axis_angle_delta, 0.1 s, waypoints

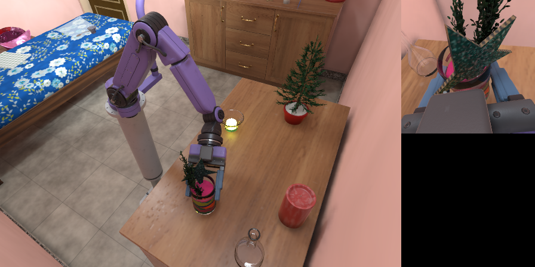R 514 -230 95, 33 -86 -39, -93 -36 0, 64. Camera 698 -471 654, -39 55 -74, 85 52 -7

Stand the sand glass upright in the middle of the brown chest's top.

position: 3.6 5.7 0.0; rotation: -0.14 0.18 -0.97 1.1; gripper: 5.3
